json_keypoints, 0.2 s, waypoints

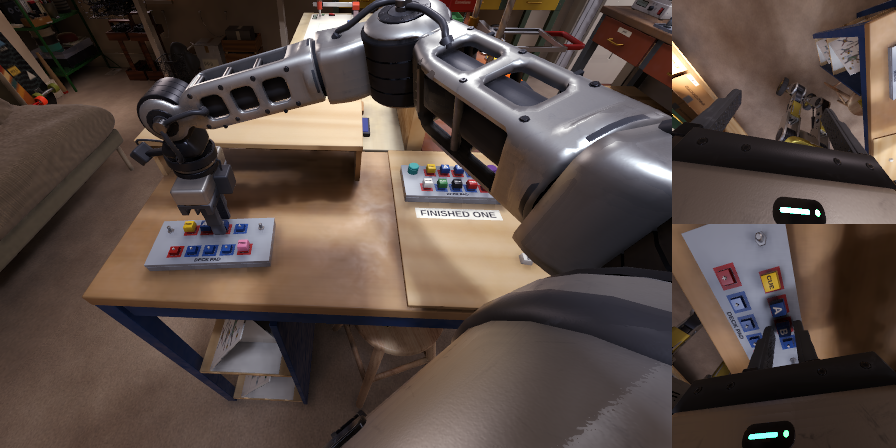R 509 -69 46, 0 0 -100, 85 -53 0, 27. L 291 340 315, 0 0 -100, 30 -96 0, 110. Base. Head -34 49. Camera 105 -44 433, 55 -37 -75, -56 -83 0
{"right": {"points": [509.2, -69.9, 166.0, 489.7, -57.0, 46.0, 529.2, -81.7, 45.9]}, "left": {"points": [290.9, 339.9, 435.3, 309.8, 278.1, 315.1, 271.4, 402.3, 315.5]}, "base": [0.0, 0.0, 0.000], "head": [-0.600, 0.849]}

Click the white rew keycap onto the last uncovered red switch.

{"right": {"points": [505.2, -78.6, 186.6, 483.6, -65.1, 66.6, 527.3, -90.8, 66.6]}, "left": {"points": [290.8, 339.9, 435.2, 309.7, 278.1, 315.0, 271.3, 402.3, 315.4]}}
